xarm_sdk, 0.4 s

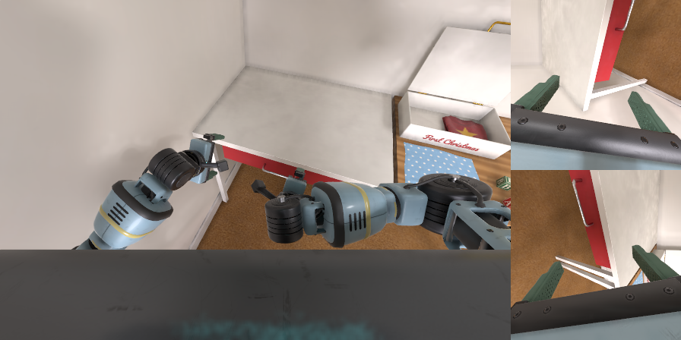R 429 -114 230, 69 -28 -67, 62 -25 74, 110. L 539 123 254, 71 -28 -64, -60 24 -76, 110. Base. Head 0 55. Camera 144 0 737, 57 0 -82, 0 -100 0
right.set_servo_cartesian([428.7, -113.7, 229.7, 132.0, -0.1, 67.9])
right.set_gripper_position(850)
left.set_servo_cartesian([538.5, 122.9, 253.7, -130.1, 0.3, -111.6])
left.set_gripper_position(850)
base.move(0.0, 0.0, 0.0)
head.move(0.0, 54.9)

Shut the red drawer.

finish()
